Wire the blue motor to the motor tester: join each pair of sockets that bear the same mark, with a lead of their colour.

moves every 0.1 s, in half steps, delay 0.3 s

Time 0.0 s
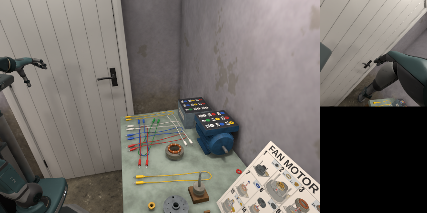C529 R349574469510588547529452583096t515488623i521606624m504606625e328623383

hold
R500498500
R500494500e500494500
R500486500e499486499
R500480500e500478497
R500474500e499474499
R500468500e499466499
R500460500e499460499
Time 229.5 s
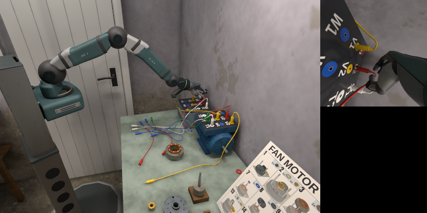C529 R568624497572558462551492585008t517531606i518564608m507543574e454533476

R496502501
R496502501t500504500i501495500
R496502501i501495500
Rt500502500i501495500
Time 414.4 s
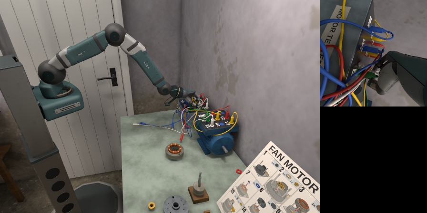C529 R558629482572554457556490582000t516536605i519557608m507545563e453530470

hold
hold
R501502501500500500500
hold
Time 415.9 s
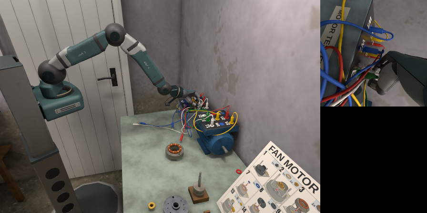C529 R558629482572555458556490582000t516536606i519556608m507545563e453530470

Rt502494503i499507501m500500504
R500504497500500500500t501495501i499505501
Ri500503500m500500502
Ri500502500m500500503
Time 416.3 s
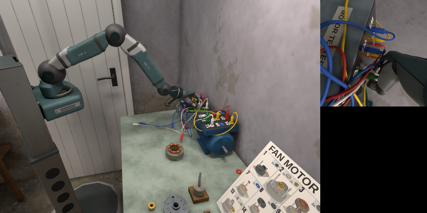C529 R558630482572554457556490582005t517532606i518562607m507543570e454530470

R501492499500500503500
R501476499500502506500
R501468499501502507500
R500470497500502506500i500499500
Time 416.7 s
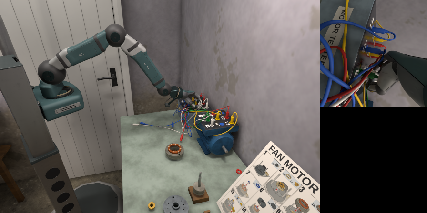C529 R558629482572555458556490582010t518529606i518565608m507543574e453530470

R500482497t500501500i500498500
R501492499501500501500
hold
R500500500500500500500t500501500
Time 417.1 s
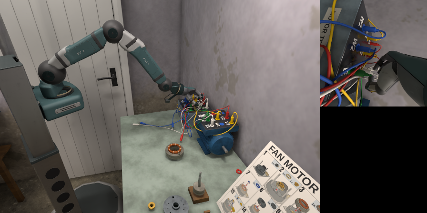C529 R558624482569558457557492582011t518529607i518565608m507543574e451525470

Ri500499500
R501500501t500504500i501495500
R503502506t500504500
R501502507t500504500i501495500
R500502508500498500500i500495500
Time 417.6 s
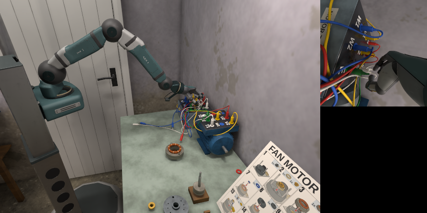C529 R558624482569558457557492582007t518531607i518562608m507543574e451525470

R500502506i500495500
Rt499497500i500495500
Rt500497500i501495500
Ri501495499
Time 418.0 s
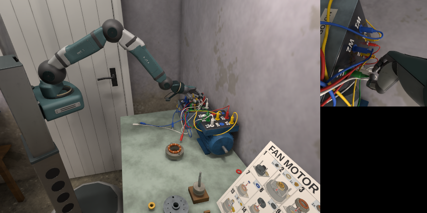C529 R559624483569558458557492582000t518535607i519556608m507543574e451526470

Ri501495499
Rt500503499i500498499
Rt501509496i501495496m500500497
Rt501514493i502491493
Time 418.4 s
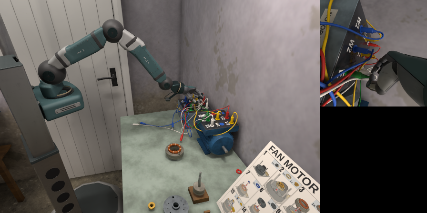C529 R559624483569558458557492582000t518532607i520550608m507543574e451526470

Rt503522487i504482486m500500497
R500502497500500500500t503526482i505478481m500500497
R500506494m500500497
R503514494t504527481i506477479m500500497
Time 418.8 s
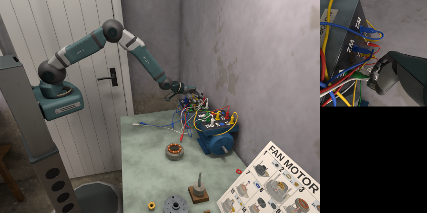C529 R559624483569558458557492582000t518535607i519550608m507543571e451526470

R503522494i506477478m500500497
R504528496m500500497
R504536496500500503500
R506542494m500500497
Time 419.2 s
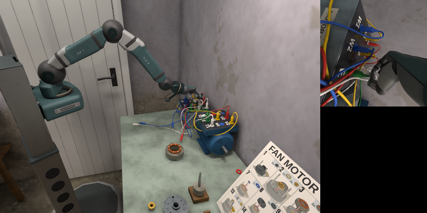C529 R559624483570558458557492582000t517536607i519551609m507543568e452526470

R506548494
R506546494
R503540494500500503500t507522486i505478481m500501499
hold
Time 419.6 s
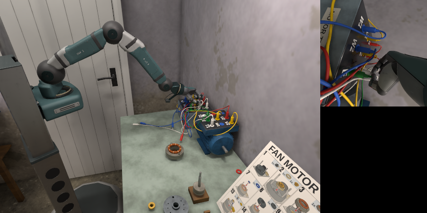C529 R559627483570558458557491582000t514539604i520550607m507543564e453528470

hold
R508506500500500500500
hold
Ri506478481
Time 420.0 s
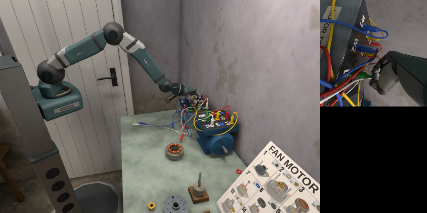C529 R559627483570558458557491582000t514539603i520550607m507544563e453529470

hold
Rt507522486
R503502500
hold
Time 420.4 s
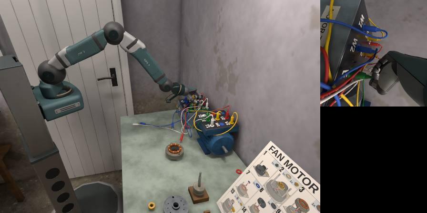C529 R559626483570558458557491582000t514539603i520549607m507544563e453528470

hold
hold
R500500500
hold
hold
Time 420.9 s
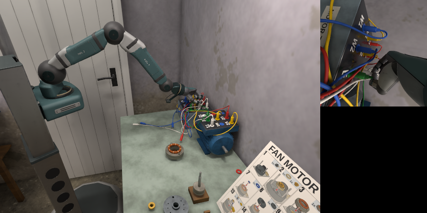C529 R559626483570558458557491582000t514540604i520548607m507544563e452528470

Rt507522485
R501504499m500501500
R501520496499500501500t506517490i504485486m500500502
R501536493t504503500i500500496m500497504
R501540493499500504500t503493503i498513500m499499506
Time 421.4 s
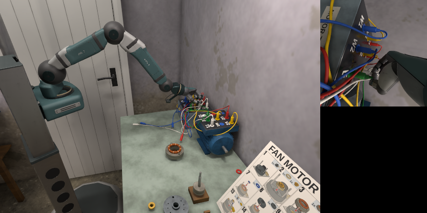C529 R559626483570558458557490582000t514540604i520549607m507545563e452528470

Rt504489505i498514502m499500505
R503532497t506489506i498513503m500500504
R504514499500500500500t504492502i499508502m500500503
Rt503495500i499505501m500500504
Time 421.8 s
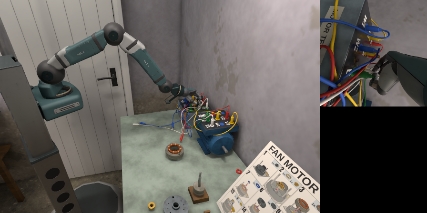C529 R559631482569559458557492582005t516532607i518561607m506543569e453530470

Rm500501506
Rt501499500m500501505
R503506497t501500500i500500501m500501506
R503498497t500501500i500499500m499502506
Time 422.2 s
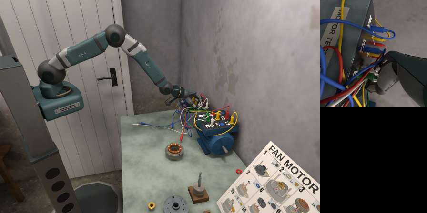C529 R559631482569559458557491582013t519527607i517567608m506542571e454531470

R499484499
R484462507500498500500t500502500i500499500
R466444517500496500500t500502499i501498499
R455448520507500507500t499502499i500497499m500500499
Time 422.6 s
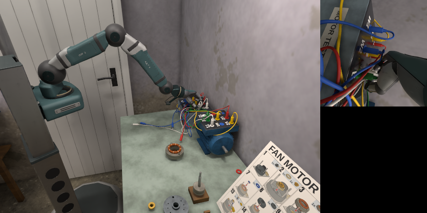C529 R559629483569559458557492582012t519528607i517566608m506544577e453529470

R453464518517506517500m500500498
R465484510523512523500
R475496503524516524500m500499498
R477502500524518524500
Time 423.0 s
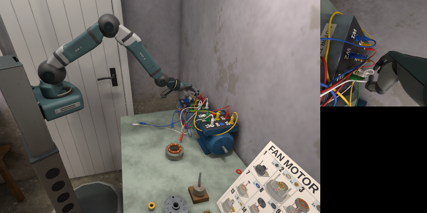C529 R550620487565565461558490581009t518530606i518564608m506544576e446518471

R480500500523518525500
R480502500521520524500
R480502500521520524500
R480502500521522524500
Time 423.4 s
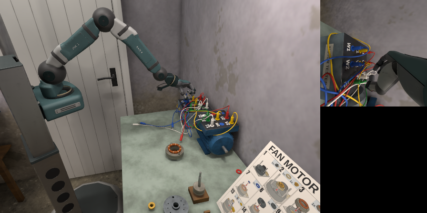C529 R544620487548581467570488571008t518530606i518564608m506543574e443513470

R480502500520522523500
R480504500520524523500
R480504500520524523500
R480504500517524523500
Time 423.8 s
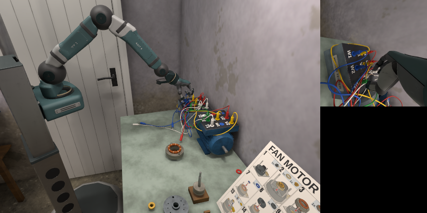C529 R539621488526593476583492555008t518530606i518564608m506543574e441511470

R480502500517524523500
R479504499517526523500
R480506497516528521500
R482508499516528521500
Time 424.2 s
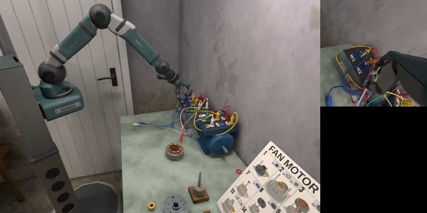C529 R534622488506599486593500538008t518530606i518564608m506543574e441510469

R480510500513528521500
R479512499513528521500
R479512499511528520500
R479514499510528521500
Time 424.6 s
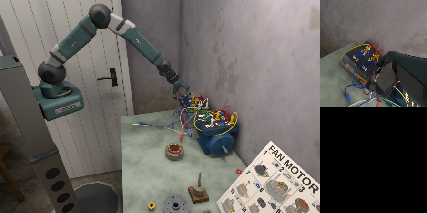C529 R529623488490599496597510521008t518530606i518564608m506543574e441511469

R479514499510530521500
R479514499510530521500
R477514497509530520500
R477516497507532521500
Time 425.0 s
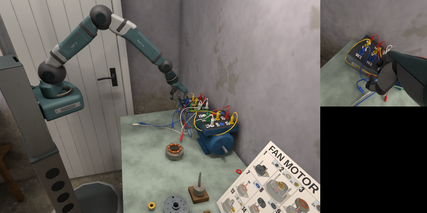C529 R523627489474596509597526499008t518530606i518564608m506543574e442512469

R479514499506530520500
R489508500503520511500
hold
R499500499
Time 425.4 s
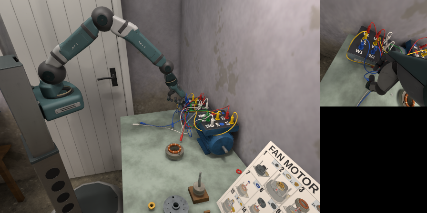C529 R519629489465591520590539481008t518530606i518564608m506543574e444514469

hold
R499502499499500501500
R492506500501512507500
R483512500503524514500
R477516500503530520500
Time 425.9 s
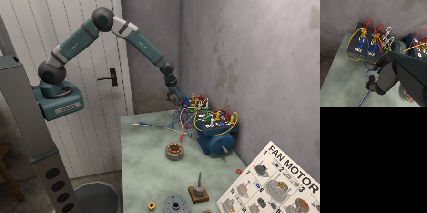C529 R518629489464591521589540479008t518530606i518564608m506543574e444514469

R476516499501532521500
R476516499500534520500
R476516499499534518500
R476516499499532518500
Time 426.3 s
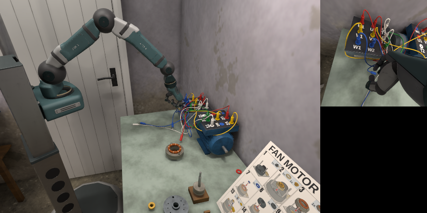C529 R514632489458586530579550465008t518530606i518564608m506543574e445516469

R476516501497532520500
R475516500496532518500
R475516500496532518500
R475516500493532518500
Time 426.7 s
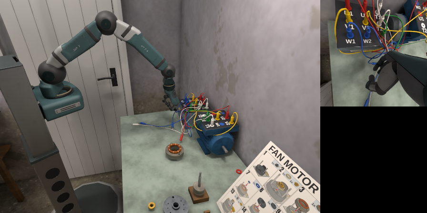C529 R509635489456580540560560447008t518530606i518564608m506543574e447518469

R475516500493532518500
R475516500492530517500
R473516501490530518500
R475514503487530518500
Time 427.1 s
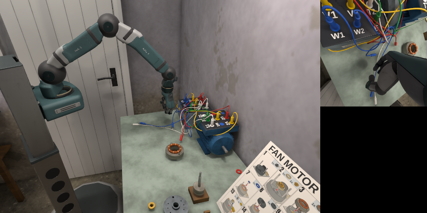C529 R503639489456575549533564431008t518530606i518564608m506543574e448521470

R475516503487530518500
R473516501486530517500
R473514501484530516500
R473516501483530517500
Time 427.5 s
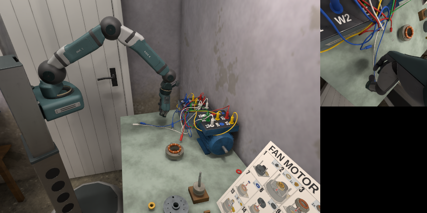C529 R498642490457574552511562422008t518530606i518564608m506543574e450524472

R473516501482528518500
R473516501480528517500
R473514501479528516500
R475514503479526516500
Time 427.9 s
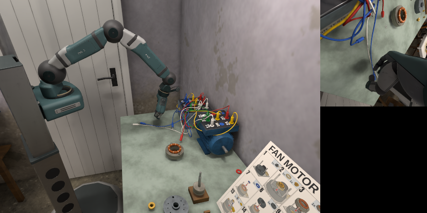C529 R492645490460575553486552416008t518530606i518564608m506543574e452528473

R473516504479524516500
R473516504477524514500
R472514503475524514500
R475514503473524516500
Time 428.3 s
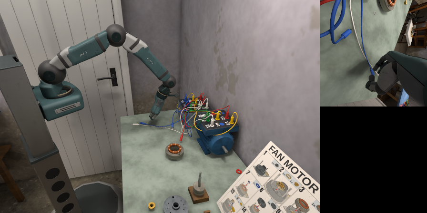C529 R487649490461578549463535414008t518530606i518564608m506543574e454533476

R475516503472522514500
R475516503472520511500
R475514503472518511500
R479512504476514510500
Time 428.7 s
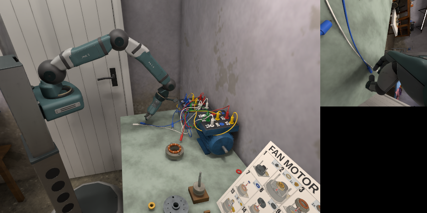C529 R481652491461583540445514417008t518530606i518564608m506543574e455539479

R486510503482510507500
R492506500490506504500
hold
hold
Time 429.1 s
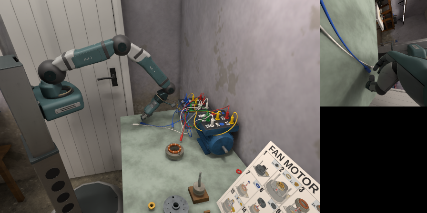C529 R476655491459586529435494424008t518530606i518564608m506543574e456545482

R500500500500500500500
hold
R493506493497502503500
R484514487494504506500
R482524484494506508500
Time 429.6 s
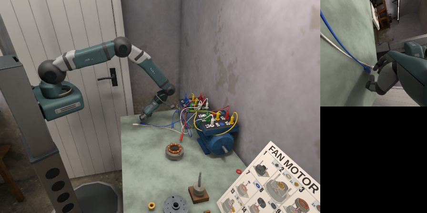C529 R475656491458587527434491426008t518530606i518564608m506543574e456546482

R484530484496504507500
R490528490497504503500
R497518497
R500510500500500500500
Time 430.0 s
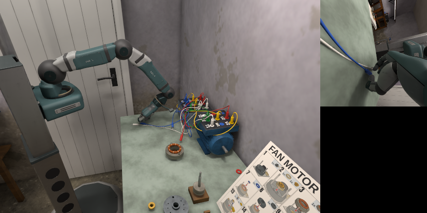C529 R472661488454585525432485428008t518530606i518564608m506543574e458550481

hold
hold
Rt500499501
hold
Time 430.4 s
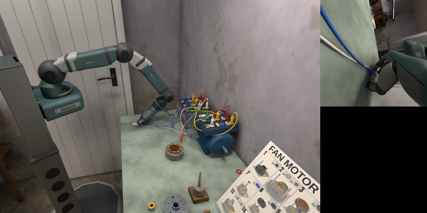C529 R472663488455586525432485429008t517531605i518564608m506543574e458552481

Rt501503501i501496500
Rt501504501i501495500
hold
Ri500495500
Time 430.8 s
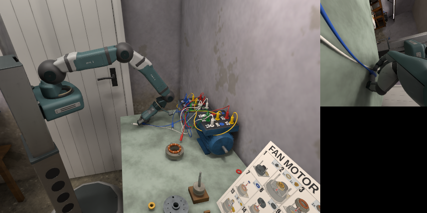C529 R472663488455586525432485429007t517531606i518563608m506543574e458552481

Rt501499499i500498499
Rt501504497i501493496m500501498
Rt501510495i502489494m501500497
Rm500500497
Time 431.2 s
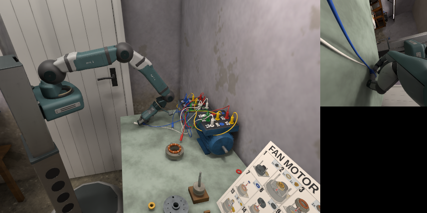C529 R472663488455586525432485429002t517534606i518559608m506543574e458552481

Rt501511495i502489494m500500497
Rt501512494i502488493m500500497
Rm500500497
Rm500500497
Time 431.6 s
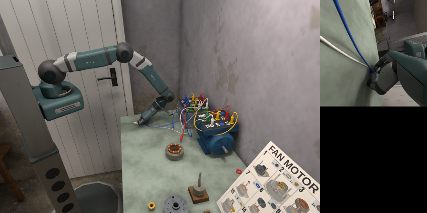C529 R472663488455586525432484429001t518535606i518558608m506543570e458552481

hold
Rm500500497
hold
hold
Rm500501498
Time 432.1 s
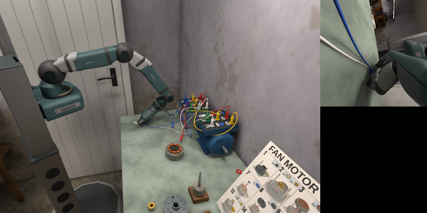C529 R472663488455586525432484429001t518535606i518558608m506543565e458552481

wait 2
R500482497501500499500t502514493i503485492m500501499
R503462497506500494500t502515492i503484491
R511452491513498484500t501512494i502487493
R516454484518496476500t501508496i502491495
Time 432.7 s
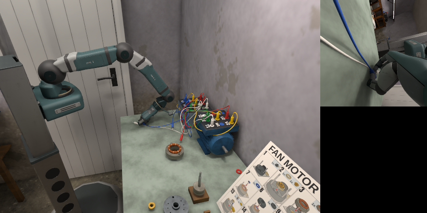C529 R471661487455586525432485429001t518535606i518558608m506545563e458551481

R518460482523494472500t500507496i498493495
R521468482521494470500i495494496
R524472482520494469500i499493495
R527472479518494467500
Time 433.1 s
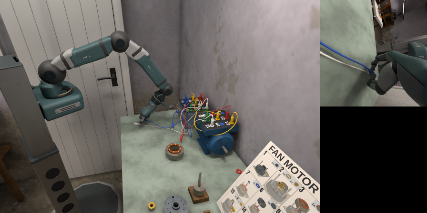C529 R475652485468588535433505426001t517535606i521557608m506545562e454534476

R531468474515494467500
R535468473515492467500
R540468472514492466500
R541468470511492466500
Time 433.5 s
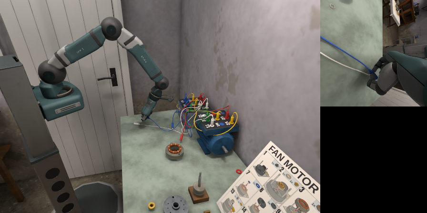C529 R482646480487588546441530425002t517534606i519557608m506545562e448520470

R545466469510492465500
R548464466508492463500t500507496i501492495
R551464463506492463500
R554464463503492463500
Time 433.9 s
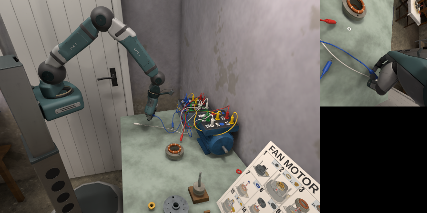C529 R491639474506584553456550426002t517534606i519557608m506545562e442511463

R555464462501490465500
R556464460500490463500
R558464459497490463500
R561462456496492465500t499508496i502491494
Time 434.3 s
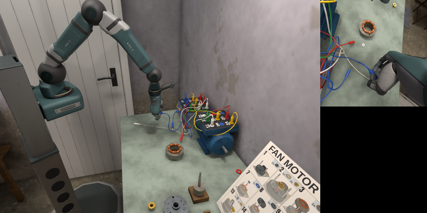C529 R504631466524579557476561425002t517534606i518557608m506545562e437505458

R565460455493492465500t499510495i502489493
R565460455491490463500t500512494i503487492
R565462452489490463500t501513493i503486491
R566462453487492465500t502515492i504485490
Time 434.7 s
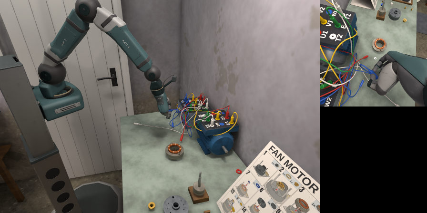C529 R519621456542571557501562421002t515535606i518557608m506545562e434503454

R569462450487492465500t502516491i504483489
R572460450486492466500
R572460448484494468500i504483488
R573460449483494466500
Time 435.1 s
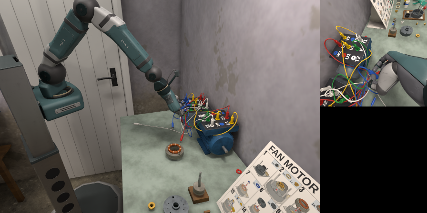C529 R533614447554565554520553417001t515535606i518557608m506545562e435503450

R573462449482494468500
R573462449479494468500
R572468448479496468500
R572480448480496469500
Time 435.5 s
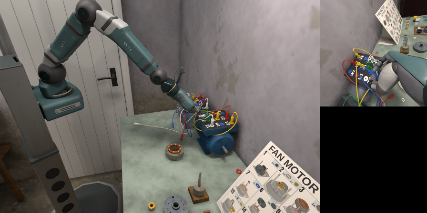C529 R549605436565557550535535413001t515535606i518557608m506545562e438507447

R569512453480498472500
R559542457482498476500
R541550470487500484500
R523540483493500490500t501516491
